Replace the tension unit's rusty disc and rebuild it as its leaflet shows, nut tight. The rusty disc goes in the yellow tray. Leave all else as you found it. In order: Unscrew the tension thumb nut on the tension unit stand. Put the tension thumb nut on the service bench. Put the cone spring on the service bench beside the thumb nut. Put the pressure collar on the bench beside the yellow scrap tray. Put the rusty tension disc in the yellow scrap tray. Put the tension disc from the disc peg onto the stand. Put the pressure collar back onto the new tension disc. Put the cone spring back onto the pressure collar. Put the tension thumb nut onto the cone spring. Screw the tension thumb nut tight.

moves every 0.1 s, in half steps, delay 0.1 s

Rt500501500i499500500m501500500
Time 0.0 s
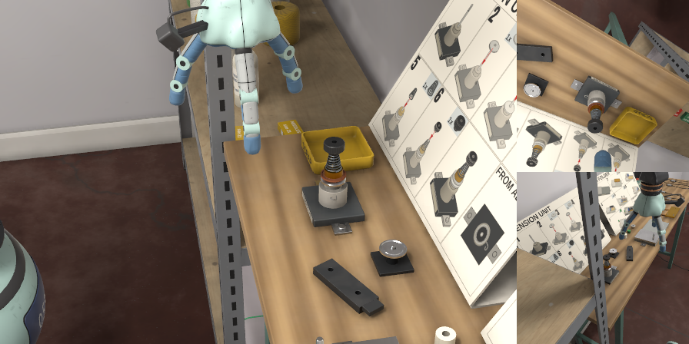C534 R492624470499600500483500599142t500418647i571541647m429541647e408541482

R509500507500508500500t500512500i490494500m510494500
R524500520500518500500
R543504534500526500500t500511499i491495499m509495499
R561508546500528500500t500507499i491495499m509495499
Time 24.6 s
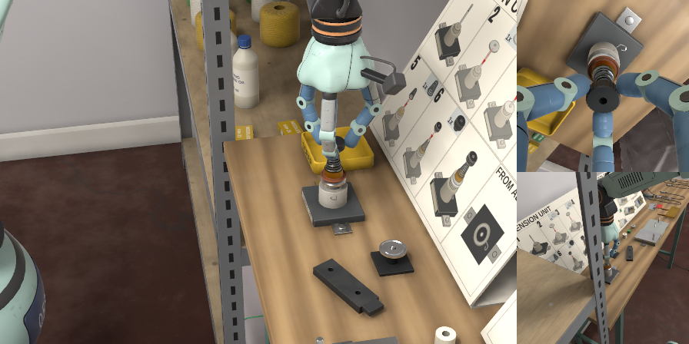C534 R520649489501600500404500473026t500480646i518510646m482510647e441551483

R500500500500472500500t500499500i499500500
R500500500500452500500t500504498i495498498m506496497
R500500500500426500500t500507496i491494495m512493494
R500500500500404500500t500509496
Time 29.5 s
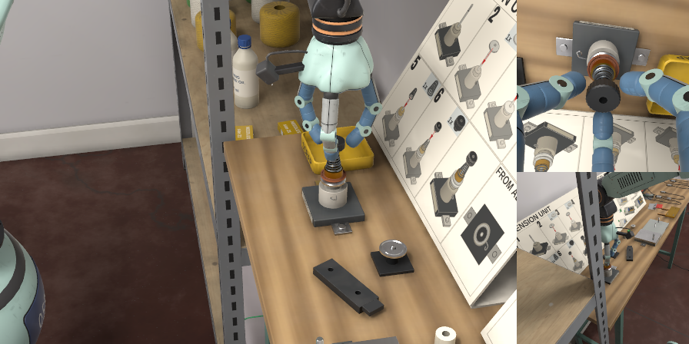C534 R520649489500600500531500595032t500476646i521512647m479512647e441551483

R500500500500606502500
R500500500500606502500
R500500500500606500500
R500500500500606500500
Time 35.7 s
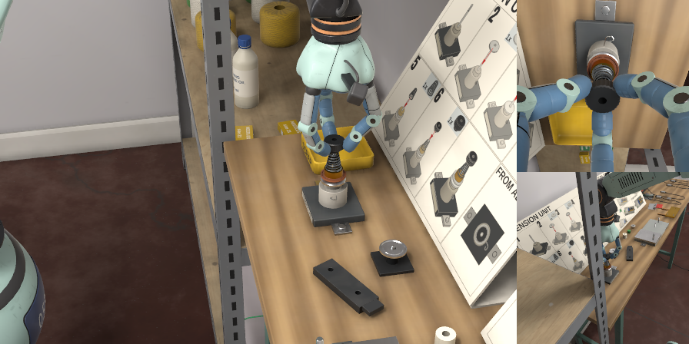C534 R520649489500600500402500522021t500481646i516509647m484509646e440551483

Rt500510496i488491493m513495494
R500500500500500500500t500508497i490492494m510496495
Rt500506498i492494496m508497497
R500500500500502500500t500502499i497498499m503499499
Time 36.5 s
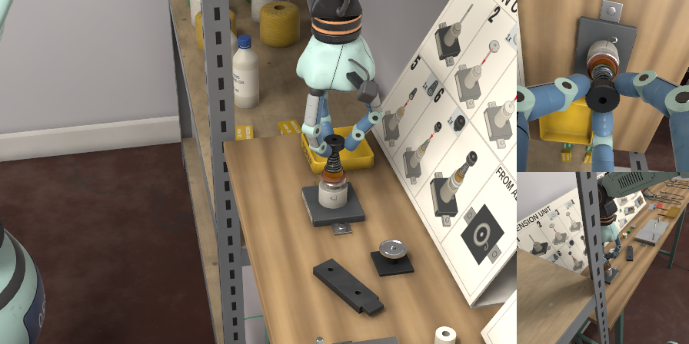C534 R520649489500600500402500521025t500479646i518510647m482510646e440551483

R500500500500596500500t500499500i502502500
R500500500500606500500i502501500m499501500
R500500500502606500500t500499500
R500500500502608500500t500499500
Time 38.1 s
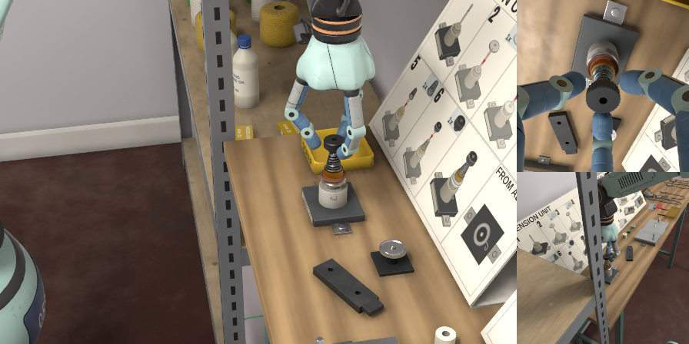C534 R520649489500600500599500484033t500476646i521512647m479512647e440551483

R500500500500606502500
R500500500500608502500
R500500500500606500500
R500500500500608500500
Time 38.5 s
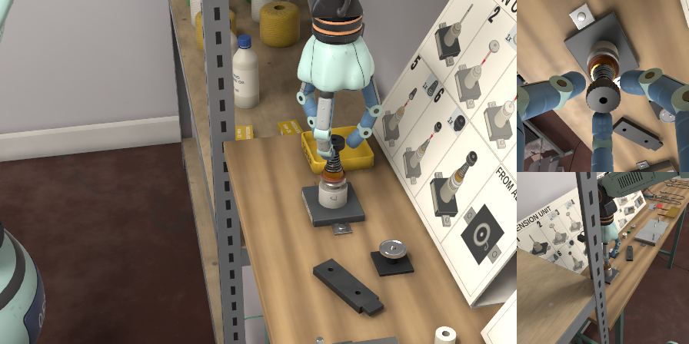C534 R520649489499600500557500417033t500476646i521512647m479512647e441551483

R500500500500608500500
R500500500500608500500
R500500500500608500500
R500500500500606500500
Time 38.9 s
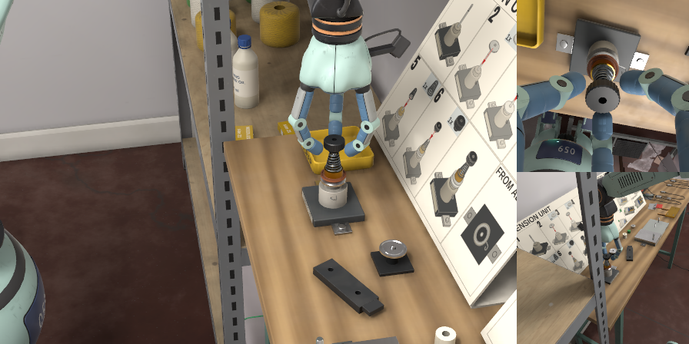C534 R520649489500600500479500402033t500476646i521512647m479512647e441551483

R500500500500606500500
R500500500500606500500
R500500500500602500500
R500500500500564500500
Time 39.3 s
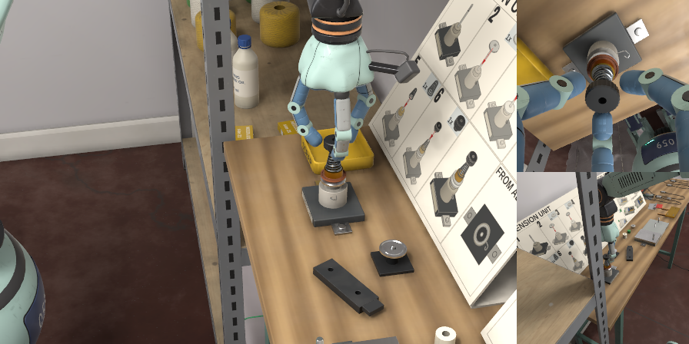C534 R520649489500600500420500439033t500476646i521512647m479512647e441551483

hold
hold
hold
Rt500504500i494497499m504498500
hold
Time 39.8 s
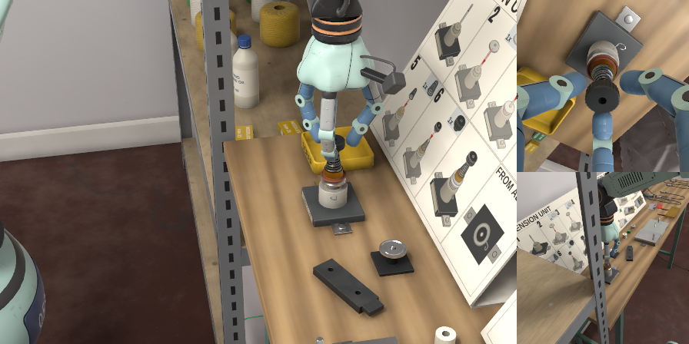C534 R520649489500600500404500474033t500476646i521512647m479512647e440551483

R500498500t500504500m504498500
Rt500504500i498499500m505498500
Rt500499500i500501500m505498500
Rt500503499i495497498m505498498
Rt500506497i490495495m508495495
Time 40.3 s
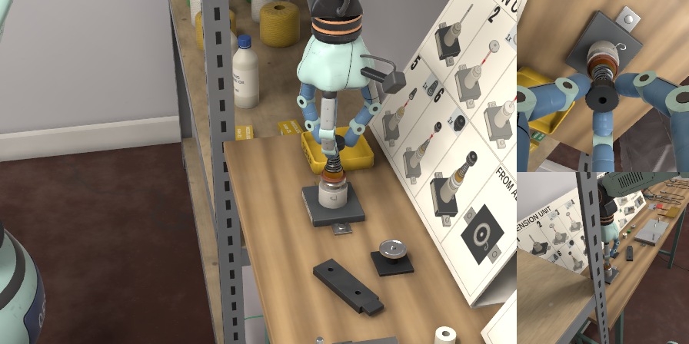C534 R520649489500600500404500473024t500480647i518510647m482510647e440551483

Rt500509496i488493494m510494494
Ri489494495
R500500500500498500500
R500498500500494500500t500507497
R500498500500490500500
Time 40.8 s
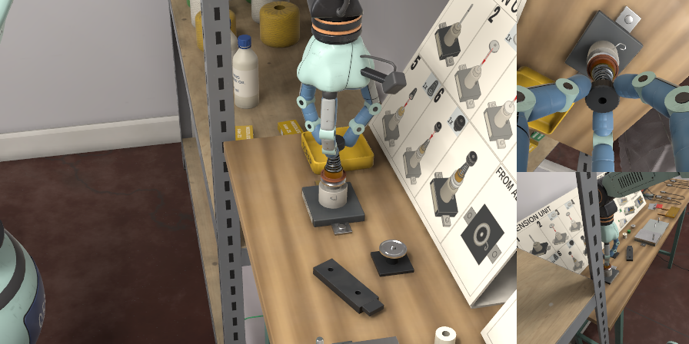C534 R520649489500600500404500473022t500481646i516509646m483510646e440551483

R500500500500480500500
R500500500500464500500
R500498500500440500500
R500498500500416498500
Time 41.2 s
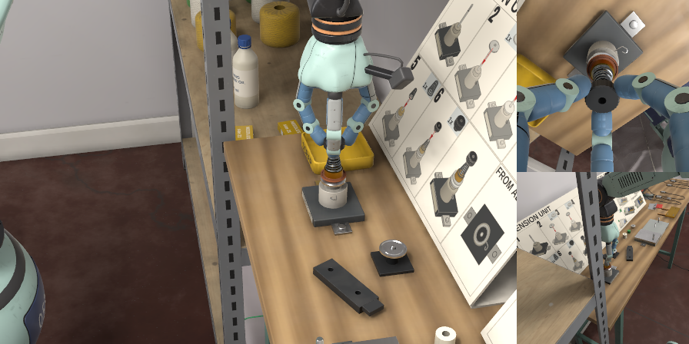C534 R520649489500600500412500452022t500481646i516510646m483509646e441551483

R500500500500404498500t500508497i490493495m512496495
R500500500500400500500t500509497i488492494m513495494
R500498502500400500500t500510496i487491493m515494493
R500498500500400500500t500511495i486491492m515493492
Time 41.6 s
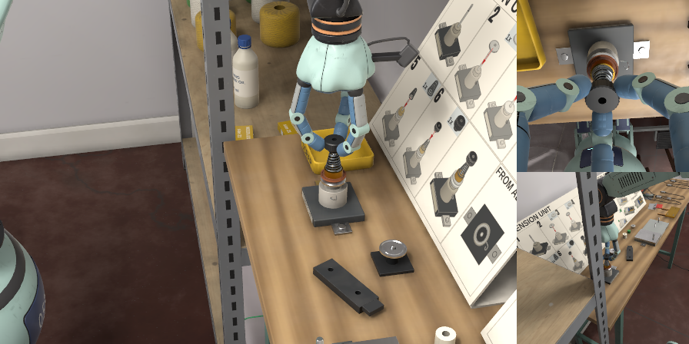C534 R520649489500600500466500406022t500481646i516510646m483509646e440551483

R500500500500400500500t500510495
R500500500500398500500
R500498500500398500500
R500498500500398500500
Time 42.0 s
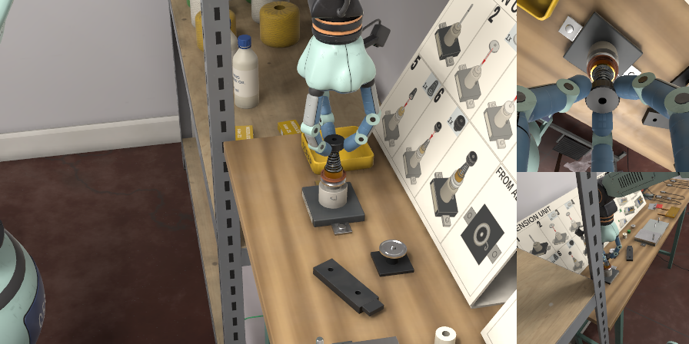C534 R520649489500600500540500408021t500481646i516510646m483509646e441551483

R498500500500398500500
R498500500500398498500
R500498500500398498500
R500500500498398500500
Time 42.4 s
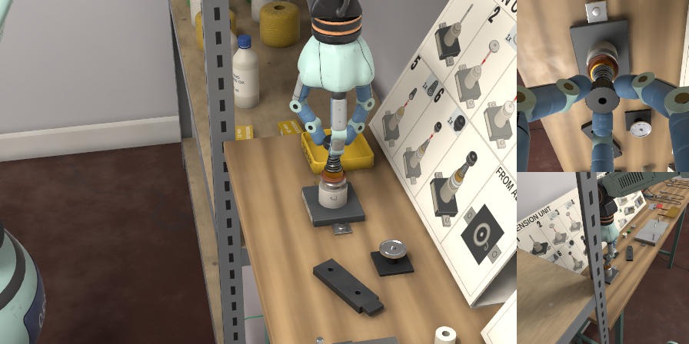C534 R520649489500600500593500462021t500481646i516509646m484509646e440551483

R500500500498400500500m515494493
R500500500500398500500
R500500500500400500500
R500500500500400500500
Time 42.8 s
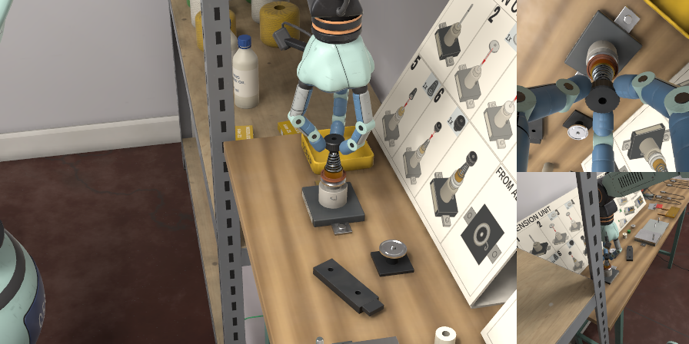C534 R520648489500600500593500537021t500481646i516509646m484510646e440551483

R500500500500398500500
R500500500498396500500
R500498500498422500500
R500496500500464500500
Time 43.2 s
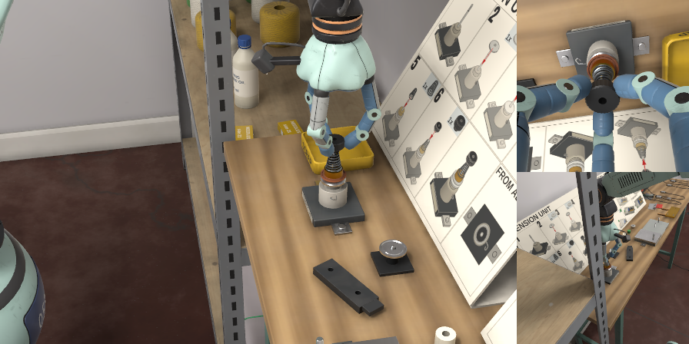C534 R520648489500600500543500590021t500481646i516509646m484510646e441551483

hold
R500498500
R500498500500500500500
hold
R500500500
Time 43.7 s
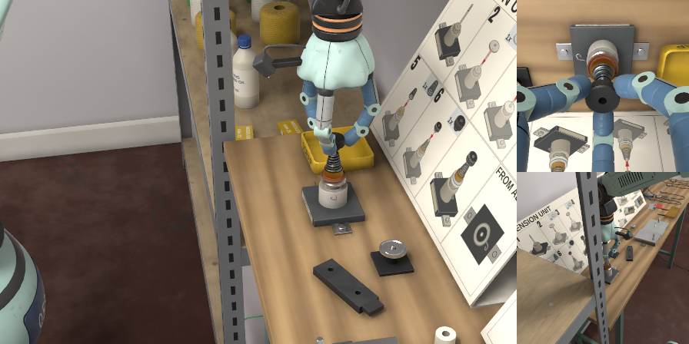C534 R520648489500600500535500594021t500481646i516509646m484510646e440551483

R500492500
R500474496
R494466484i485492491m514493493
R487470465
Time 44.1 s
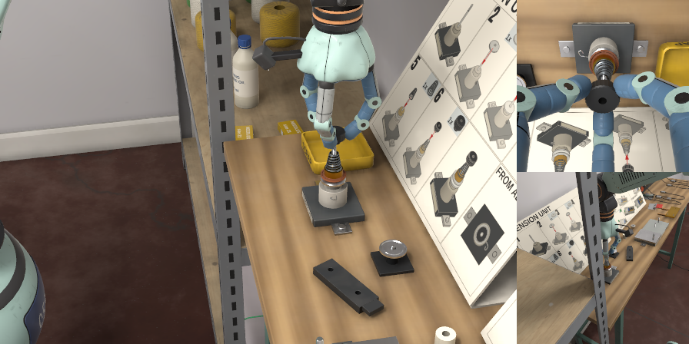C534 R520644489500600500535500594021t500481646i516509646m484510646e439550483

R480486444
R475506424
R474530422
R480552436i485493492m513492493
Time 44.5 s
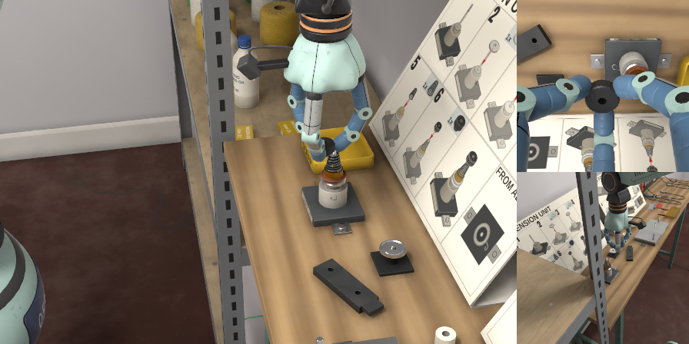C534 R515643475500600500535500594021t500481646i516509646m484510646e435548481

R488574455
R494588475
R497586490
R500574496
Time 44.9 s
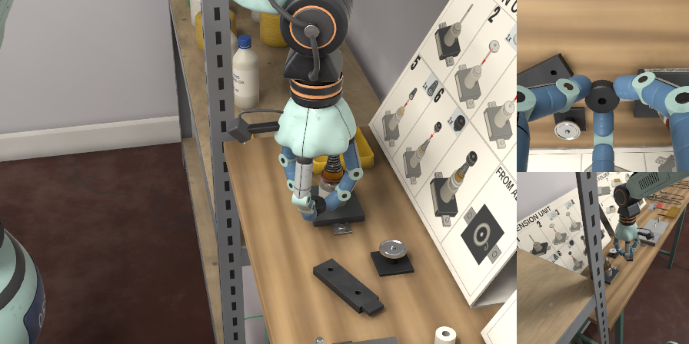C534 R513660467499600500535500594021t500481646i516509646m484510646e439550478

R500556500
R500538500
R500524500
R500512500
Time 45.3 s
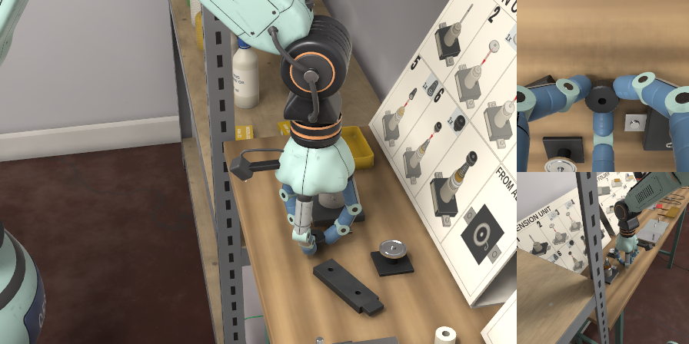C534 R513670467499600500535500594021t500481646i516509646m484510646e445554477

R500504500
hold
hold
Rt500505498i492496497m507496497
Rt500500499i499500500m501500500
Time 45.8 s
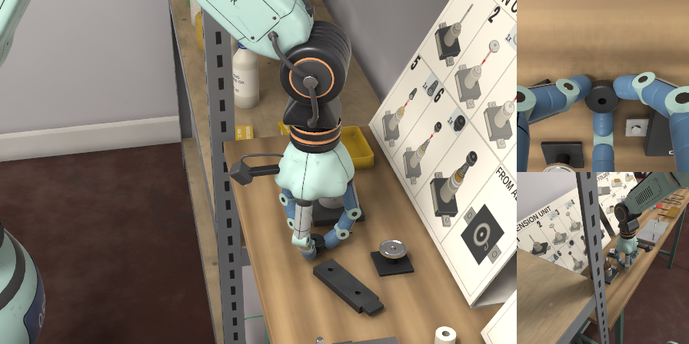C534 R513672467499600500535500594021t500481646i516509646m484510646e446554477

Rt500498500i502501500m498501500
Rt500497500i503502500m497502500
hold
hold
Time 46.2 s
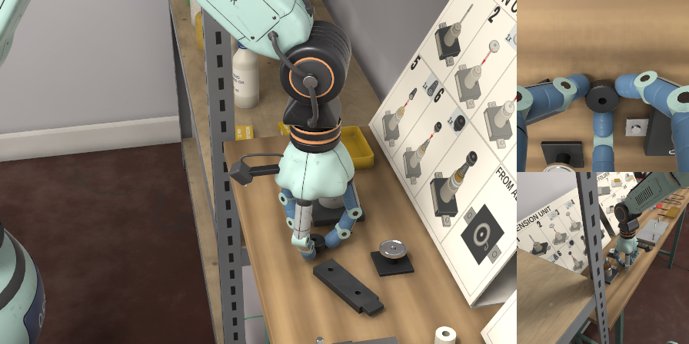C534 R513672467500600500535500594026t500479646i518510646m482511646e446554477

Rt500499500i502501500m498501500
Rt500499500
Rt500498500i502501500
hold
R500490500
R500472502
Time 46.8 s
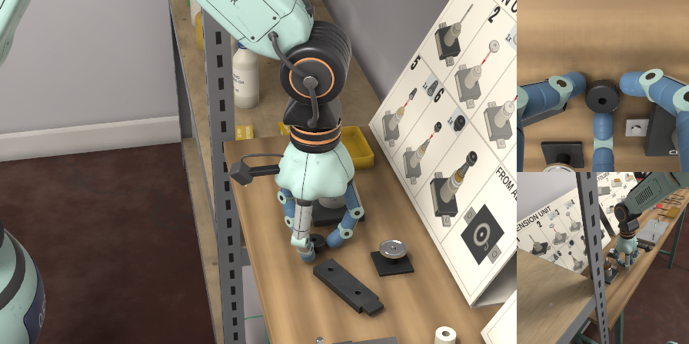C534 R513672467499600500535500594032t500476646i521512646m479512646e446554477

R500450500
R498426500
R498412502500500500500
R501408506
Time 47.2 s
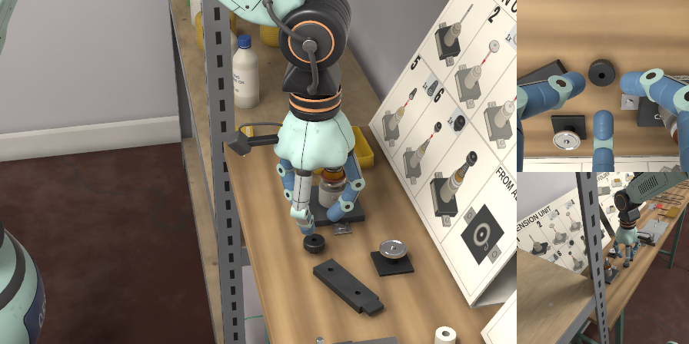C534 R513661467500600500535500594033t500476646i521512646m479513646e441551478

R506418520
R512440539
R520462558
R525484574
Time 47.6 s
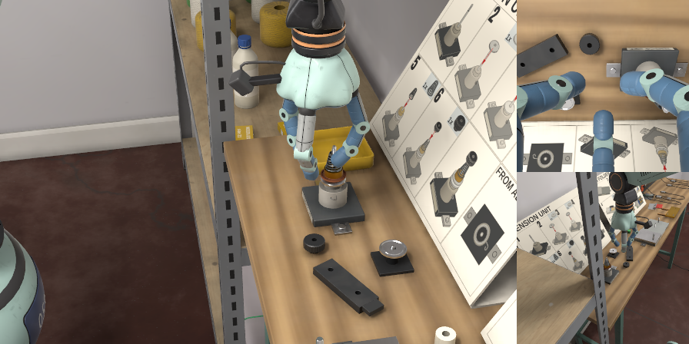C534 R515643473500600500535500594033t500476646i521512646m479513646e434548479

R525506576
R522524564
R516540545
R508550521
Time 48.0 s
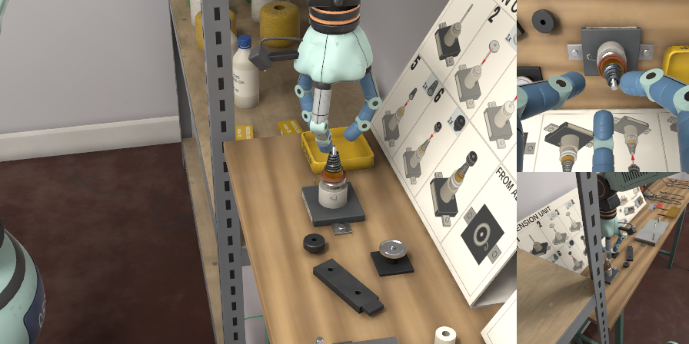C534 R520645488500600499535501594033t500476646i521512646m479513646e438550483

R503550508
R500536502
R500522500
R500512500
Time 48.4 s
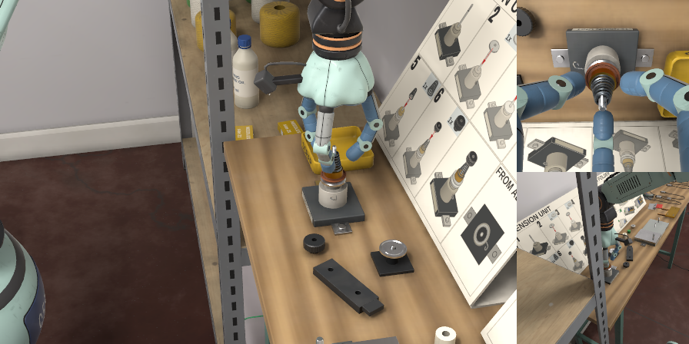C534 R520654489500600500535500594033t500476646i521512646m479513646e443552483

R500506500
hold
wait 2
Rt500503500i497498500m504497500
hold
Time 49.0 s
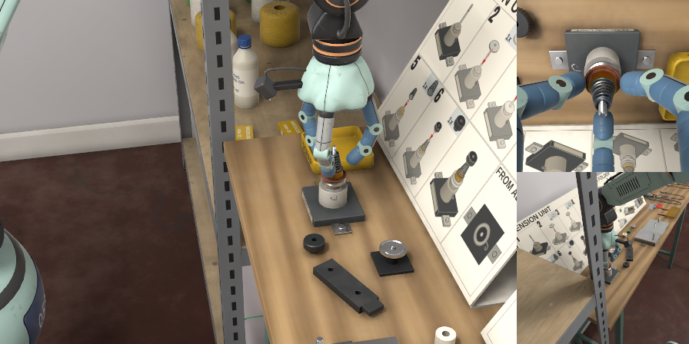C534 R520656489500600500535500594033t500476646i521512646m479513646e443553483

Rt500503500i497498500
Rt500503500i496498500m504498500
Rt500503500i496498500m504498500
Rt500503500m504498500
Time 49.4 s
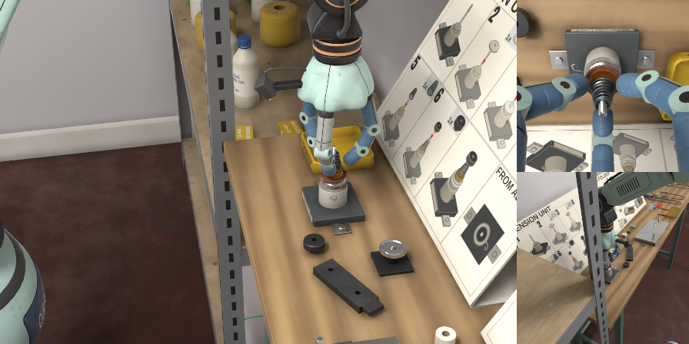C534 R520656489500600500535500594025t500479646i518510646m483510646e443553483

Rt500503501i496498500m504497500
Rt500503501i496498500m504497500
Rt500504500i496498500m504497500
Rt500501500i499499500m501499500
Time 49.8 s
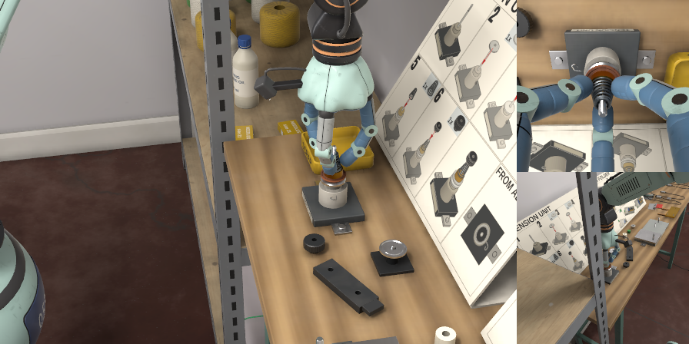C534 R520656489500600500535500594016t500483647i514508647m487507647e443553483

Rt500504498i495497497m505497497
Rt500507496i491495494m509495494
Rt500509496i489494494m511494493
hold
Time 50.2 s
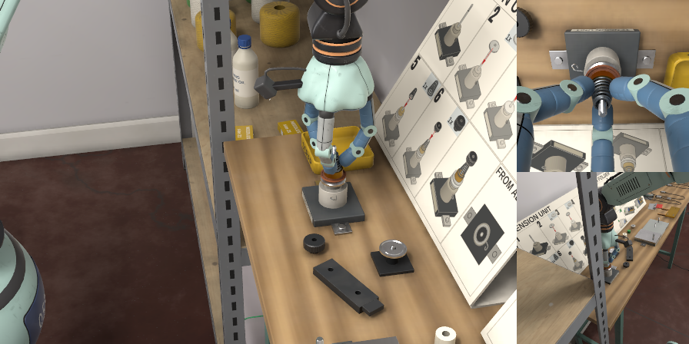C534 R520656489500600500535500594013t500484646i513508646m489506646e443553483

R500490500
R498472500i491493495
R496454498t500505498i494495497m507497497
R496440496
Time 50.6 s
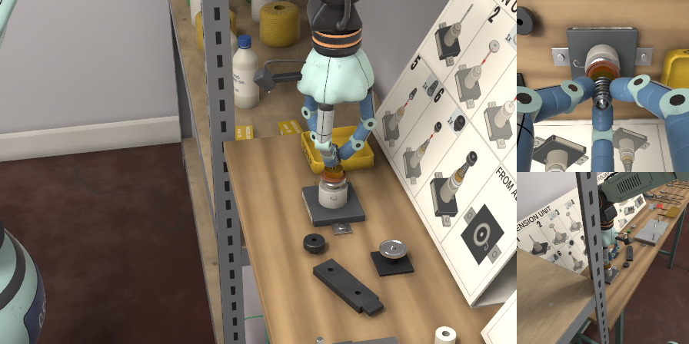C534 R520653489500600500535500594013t500484646i512508646m489506646e442552483

R485444491
R468462483
R447486471
R430508461t500506497i492495496m507496496
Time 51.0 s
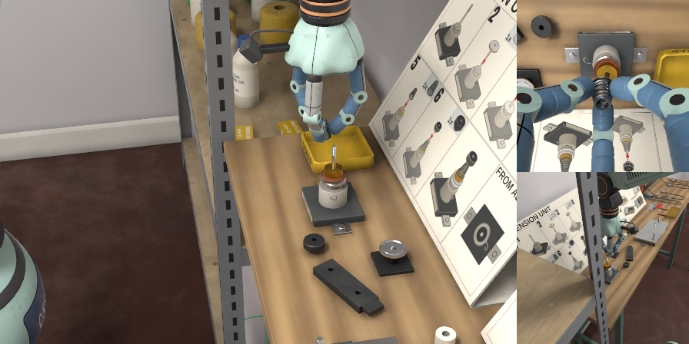C534 R517642487500600500535500594013t500484646i513508646m489506646e435548483

R430532461m508496496
R442554465t500507497i491494495m509495495
R464574477t500508496i490493494m510495494
R481588488
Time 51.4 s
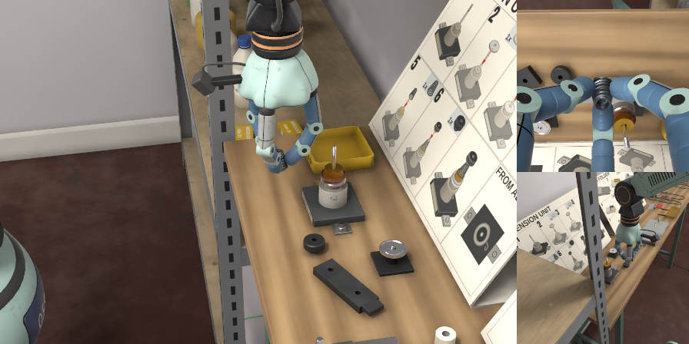C534 R501650479500600500535500594013t500484646i513508646m489506646e425545481

R491586495
R498572498m509495495
R500556500
R500538500
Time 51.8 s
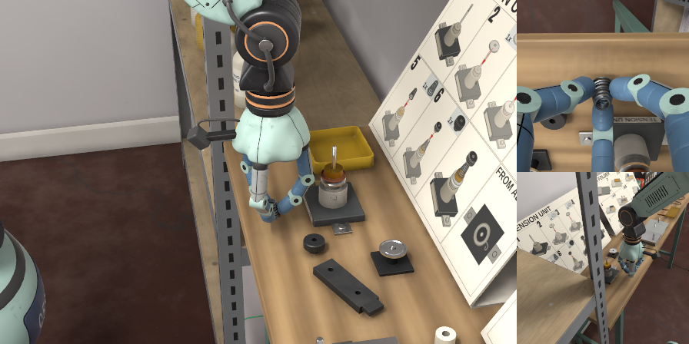C534 R500668478500600500535500594013t500484646i513507646m489506646e433547481

R500522500
R500510502
R500506502
R500502500
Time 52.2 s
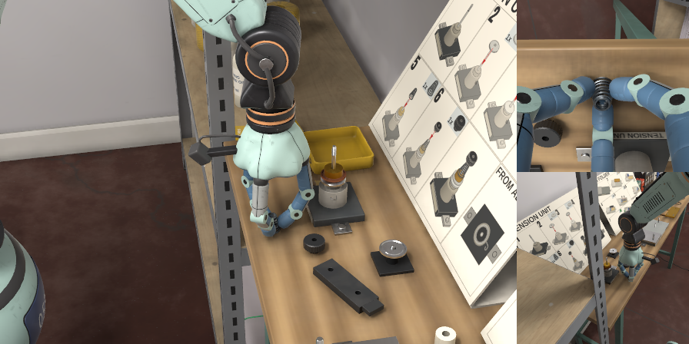C534 R500672478500600500535500594012t500484646i513507646m489506646e437549481

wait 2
Rt500506497i493495496m507497496
Rt500502499i498498499m502499499
Rt500499500i501500500m499500500
Rt500497500i503501500m497501500
Rt500495500i504502500m496502500
Rt500489500i510505500m489507500
Rt500492500i508505500
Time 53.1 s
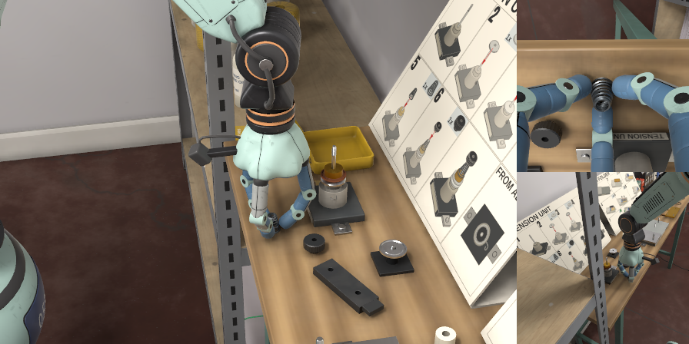C534 R500672478500600500535500594018t500481646i515509646m487507646e437549481

hold
Rm497502501
hold
Rt500500501i500500501
hold
R500496500
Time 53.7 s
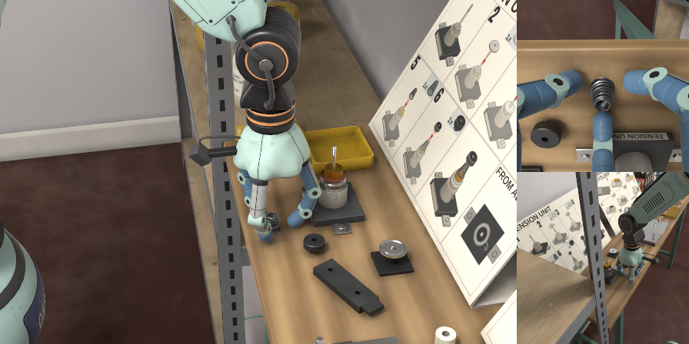C534 R500672478500600500535500594038t500473646i523513646m477513647e437549481

R500480500
R500460500
R498434500
R498412500
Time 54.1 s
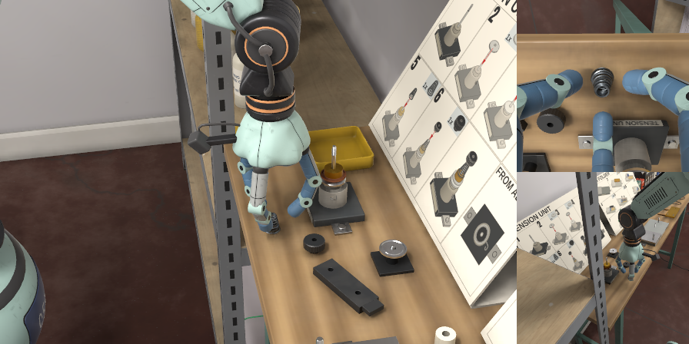C534 R500666478500600500535500594037t500473647i523513647m477513647e434548481

R504406504
R513410507500500500500
R532430517
R551454529
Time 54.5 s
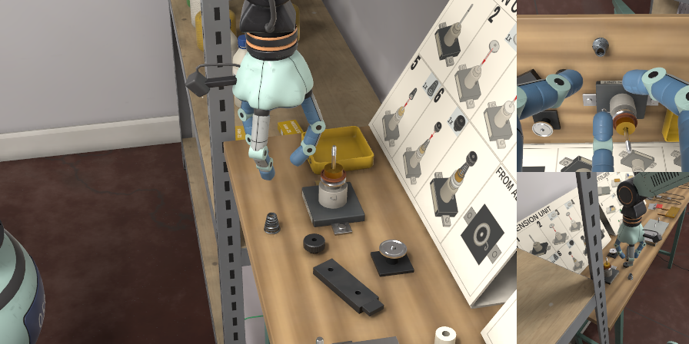C534 R502646479501600500535500594037t500473647i523513647m477513647e424544481

R568480538
R572502541
R560526534
R543546524
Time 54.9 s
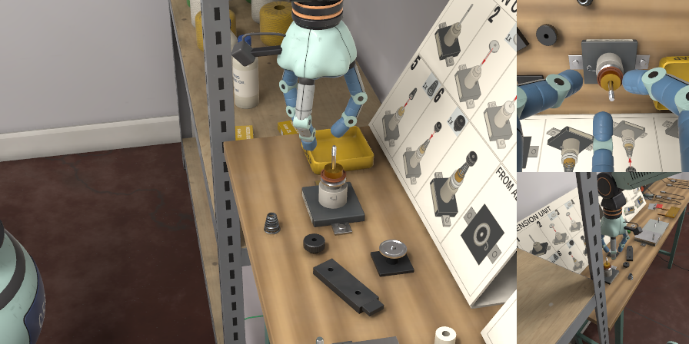C534 R516643487500600500535500594037t500473647i523513647m477513647e433548482

R523558512
R508560503
R500546500
R500532500
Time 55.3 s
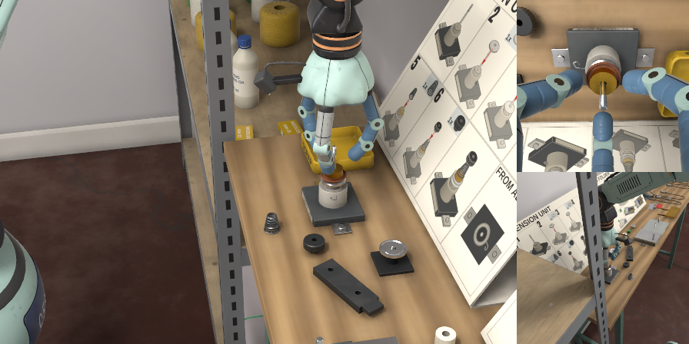C534 R520655489500600500535500594037t500473647i523513647m477513647e442552483

R500518500
R500510500
hold
hold
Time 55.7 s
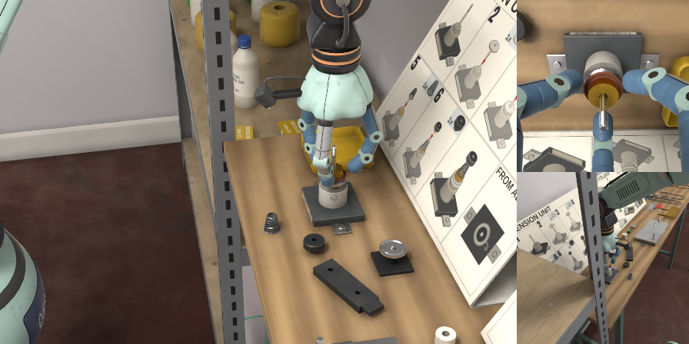C534 R520659489500600500535500594037t500473647i523513647m477513647e444553483

hold
Rt500506500i495497500m505497500
hold
Rt500506500i495497500m505497500
Rt500506500i495497500m505497500
Rt500506500i495497500m505497500
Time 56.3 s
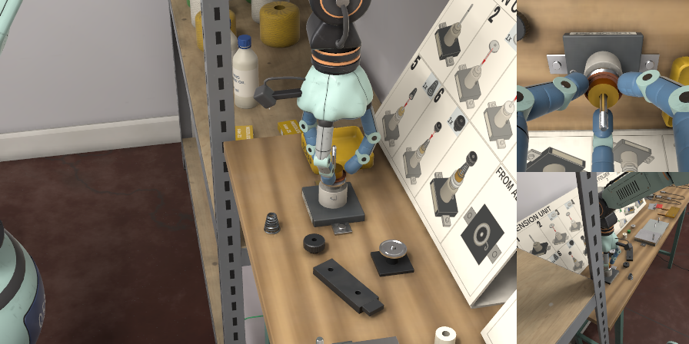C534 R520659489500600500535500594027t500479647i519511647m481511647e444553483

Rt500506500i495497500m505497500
Rt500502499i497498499m503498499
Rt500505497i493496496m507496496
Rt500506496i491495495m508495495
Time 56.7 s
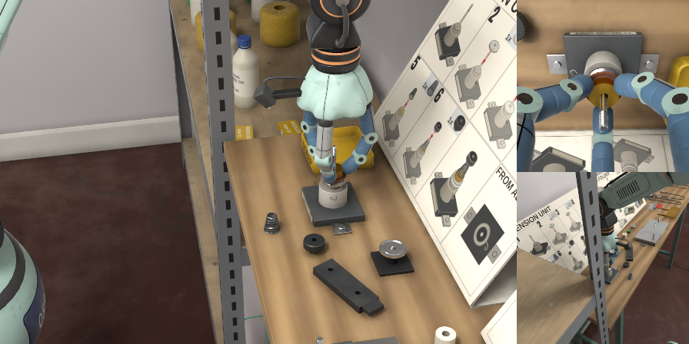C534 R520658489500600500535500594021t500483648i516510648m484509648e444553483

hold
R500490500i492495496m507496497
R500470500
R498450500m507497497
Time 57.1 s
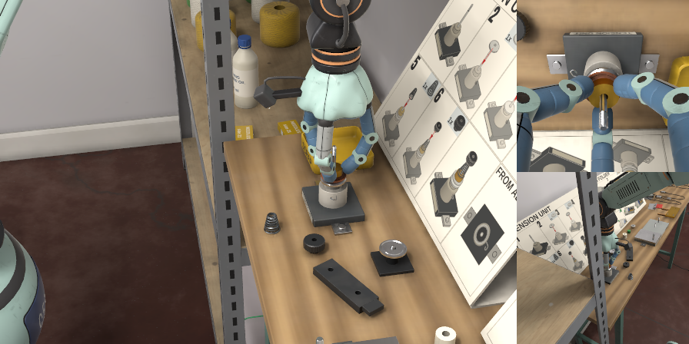C534 R520658489500600500535500594019t500483646i516509647m485509647e444553483

R496432502
R489436509
R476454520
R459478534
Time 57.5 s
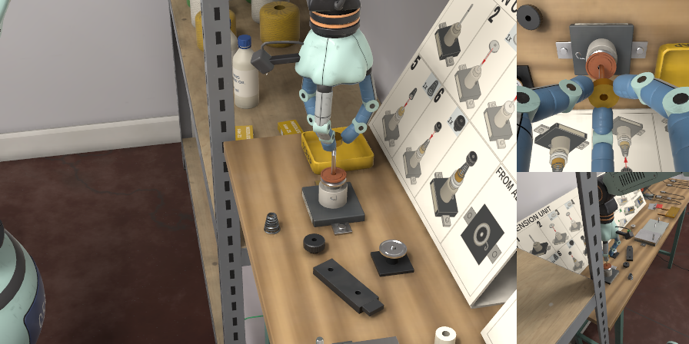C534 R519645490501600500535500594019t500483646i516509647m484509647e438550483

R443500550
R439524554
R446550547
R461574534
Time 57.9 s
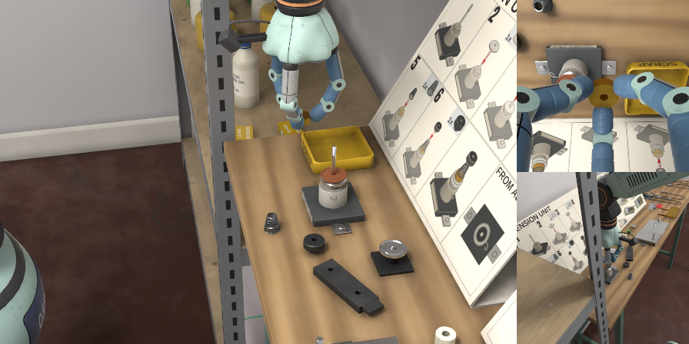C534 R508645500501600500535500594019t500483646i516509647m485509647e430546484

R480588518
R493588509
R498578502
R500558500
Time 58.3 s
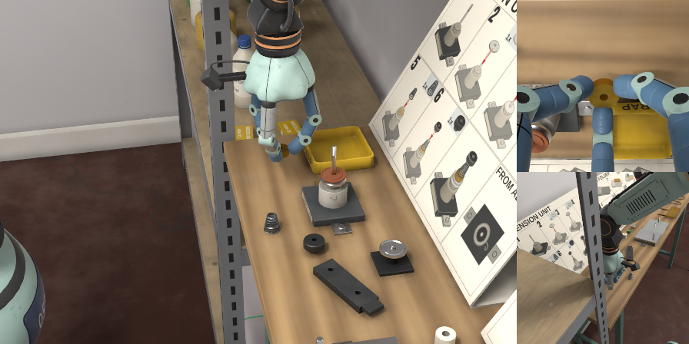C534 R502663505500600500535500594019t500483646i516509647m485509647e434548486

R500538498
R500524498
R498512500
R500506500
